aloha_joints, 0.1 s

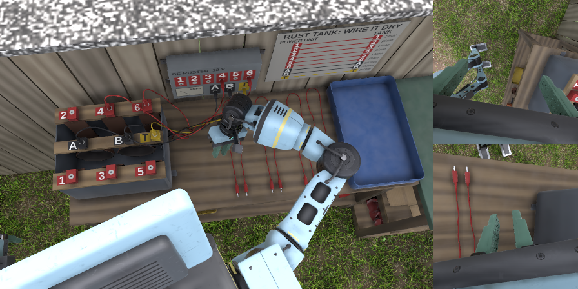R joints 118 69 -97 106 -65 84 38, 424 -320 967, -19 36 -91, 9 93 35, 22. L joints 144 71 -95 127 -68 102 -53, 356 317 1101, 0 -1 -100, 93 -36 0, 110. Torso joints 432. Base. Camera 123 -149 2075, 28 -15 -95, -45 -89 1
[2.512, 1.242, -1.662, 2.223, -1.182, 1.780, -0.927, 1.00, 2.064, 1.213, -1.694, 1.854, -1.141, 1.462, 0.659, 0.20, 0.432, 0.000, 0.000, 0.000]

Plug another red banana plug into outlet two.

[2.515, 1.241, -1.660, 2.221, -1.179, 1.783, -0.926, 1.00, 2.044, 1.226, -1.813, 1.844, -1.160, 1.478, 0.707, 0.20, 0.431, 0.000, 0.000, 0.000]
